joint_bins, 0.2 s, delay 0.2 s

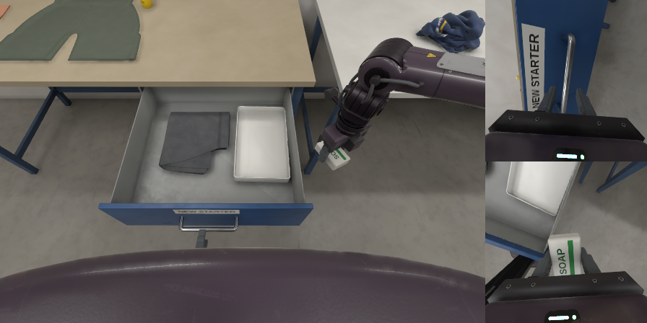R joints 95 52 -110 103 -73 -1 113, 459 -248 279, 0 0 -100, 47 -88 0, 52. L joints -12 30 -85 88 77 -12 -56, 266 121 90, 90 1 -44, -44 -2 -90, 40. Torso joints 817. Base. Head 0 60. Camera 120 -2 831, 49 0 -87, 0 -100 0

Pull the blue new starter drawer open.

126 119 127 127 130 127 119 92 115 143 144 157 115 118 138 92 128 128 128 128 128 128
